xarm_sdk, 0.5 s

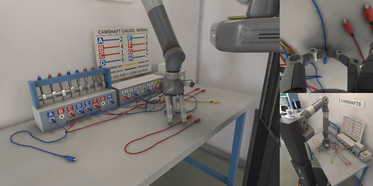R 303 -148 861, 0 0 -100, -26 97 0, 0, tips 0 -12 159, 30 123 158, 0 9 161, -30 123 158. Base. Camera 230 698 1255, 25 -91 -33, -97 -25 -4
arm.set_servo_cartesian([303.3, -148.0, 861.1, 180.0, 0.1, -165.1])
arm.set_gripper_position(0)
arm.move_thumb(0.0, -12.0, 158.5)
arm.move_index(30.3, 123.0, 158.3)
arm.move_middle(0.0, 8.8, 160.6)
arm.move_ring(-30.3, 123.0, 158.3)
base.move(0.0, 0.0, 0.0)

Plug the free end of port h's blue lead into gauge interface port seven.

arm.set_servo_cartesian([302.9, -148.4, 890.5, 180.0, 0.1, -165.1])
arm.move_thumb(0.0, -3.7, 154.0)
arm.move_index(30.3, 107.4, 169.3)
arm.move_middle(0.0, -3.7, 153.1)
arm.move_ring(-30.3, 107.4, 169.2)
